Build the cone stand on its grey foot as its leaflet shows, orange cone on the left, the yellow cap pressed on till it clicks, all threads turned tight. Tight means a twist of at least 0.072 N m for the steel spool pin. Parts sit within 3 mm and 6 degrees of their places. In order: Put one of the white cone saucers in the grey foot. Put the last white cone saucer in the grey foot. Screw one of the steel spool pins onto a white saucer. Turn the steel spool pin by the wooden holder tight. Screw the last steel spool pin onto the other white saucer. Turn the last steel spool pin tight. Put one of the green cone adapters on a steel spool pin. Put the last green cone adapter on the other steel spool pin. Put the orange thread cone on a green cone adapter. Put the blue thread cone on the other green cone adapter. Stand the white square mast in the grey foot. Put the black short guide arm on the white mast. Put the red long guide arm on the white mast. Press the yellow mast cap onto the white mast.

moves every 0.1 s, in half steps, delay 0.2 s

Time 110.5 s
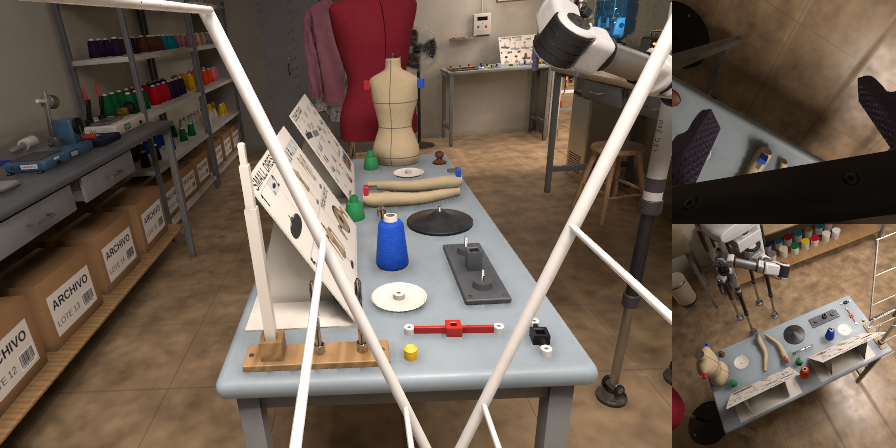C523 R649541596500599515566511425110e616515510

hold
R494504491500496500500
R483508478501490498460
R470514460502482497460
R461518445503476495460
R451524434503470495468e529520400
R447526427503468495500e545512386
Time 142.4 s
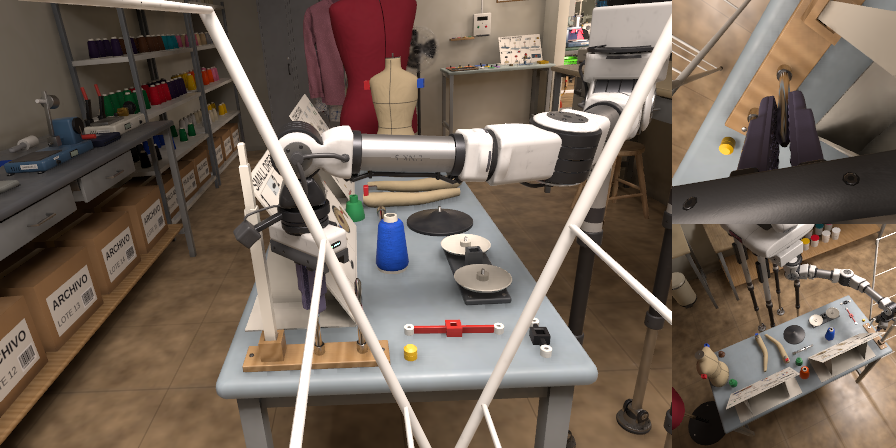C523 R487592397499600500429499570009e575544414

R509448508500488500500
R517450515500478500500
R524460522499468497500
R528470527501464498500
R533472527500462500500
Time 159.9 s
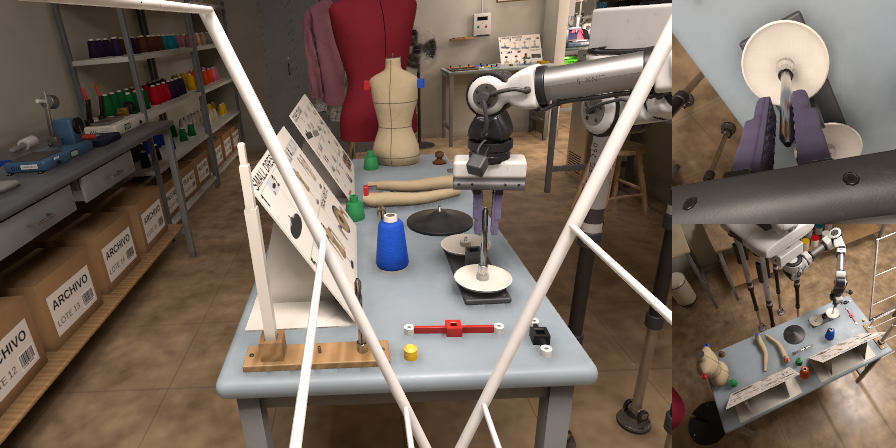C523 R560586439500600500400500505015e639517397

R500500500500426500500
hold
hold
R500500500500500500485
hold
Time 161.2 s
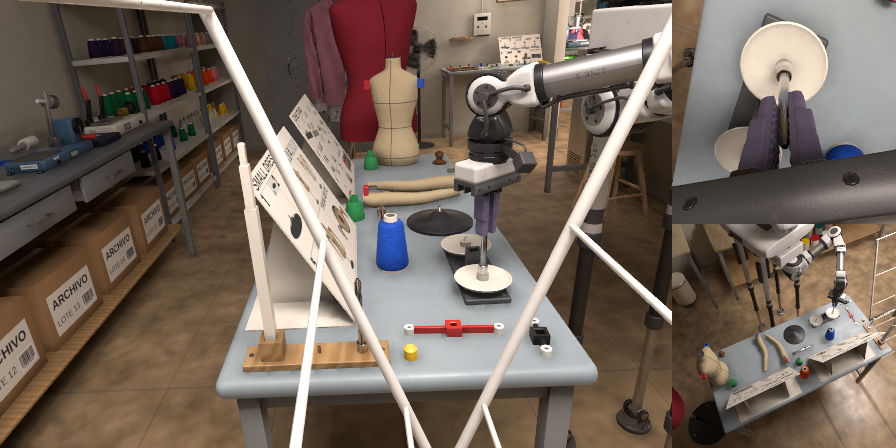C523 R560586438500600499417499444009e639512399

R502500501500618500500
R502500501500618500500
R503500502500620500500
R503500502500620500500
R504500500500620500500e499542490
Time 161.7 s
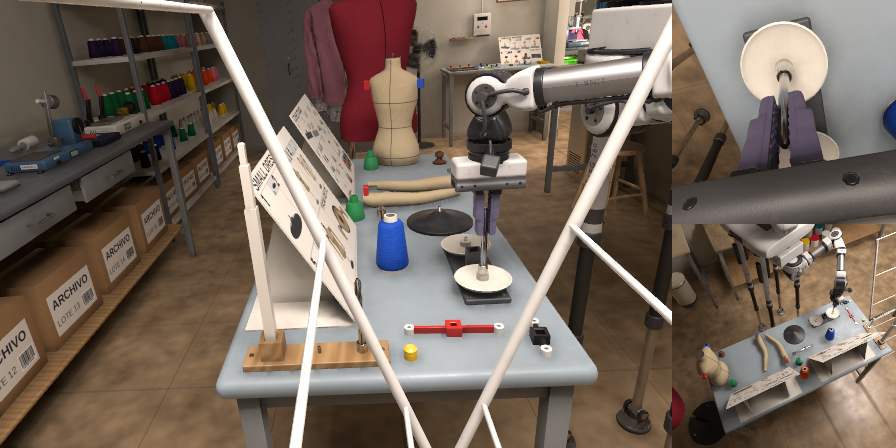C523 R559586438500600499403500523009e638521396

R504500500500620500500
R504500500500620500500
R506500501500620500500
R507500500500620500500
R506500499500620500500e501538494
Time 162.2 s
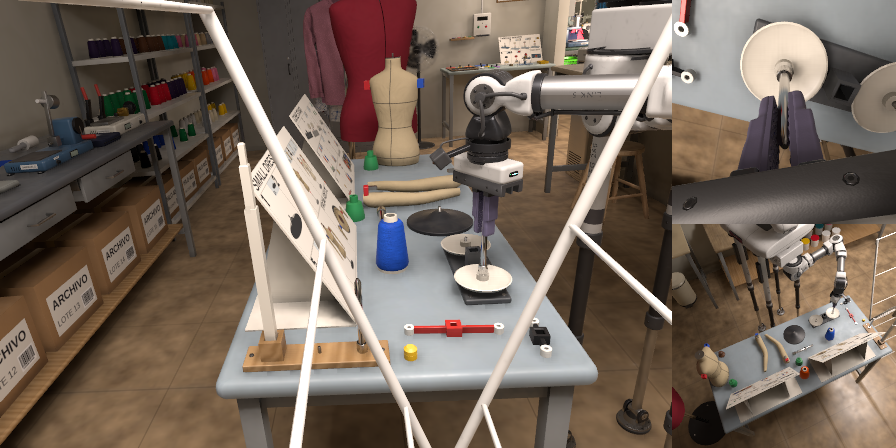C523 R559586439500600499471500596009e637530394

R506500499500620500500
R507500497500620500500
R507500497500620500500
R507500497500620500500
R505500496500620500500
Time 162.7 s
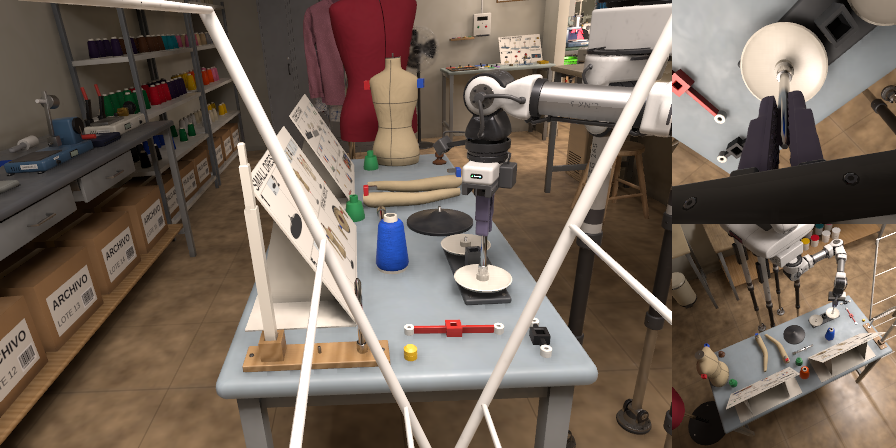C523 R559586439499600500576501565009e635538393

R505498496498618499500e503500499
R503498495500618500500e503488502
R503498495500620500500
R503498495500620500500
R503498495500620500500e506502499
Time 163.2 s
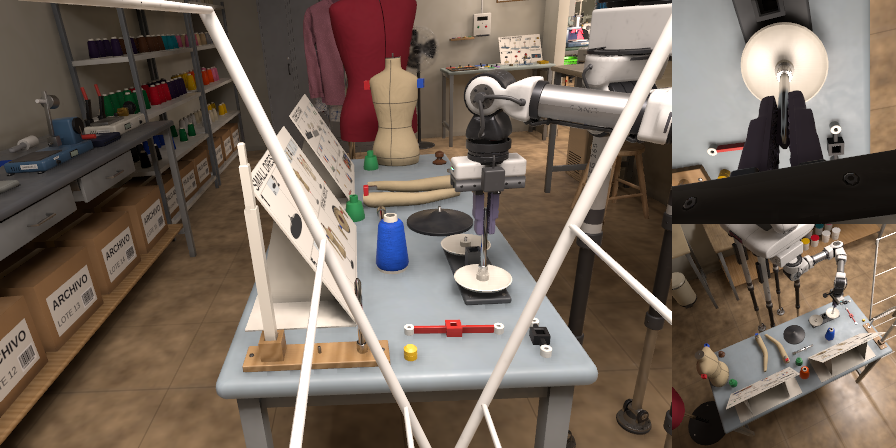C523 R560586439500600500597500477009e635540393

R500498496499618502500e503486502
R500498496499618502500
R500498496499620502500
R499498497499612502510
R499498497499574502506
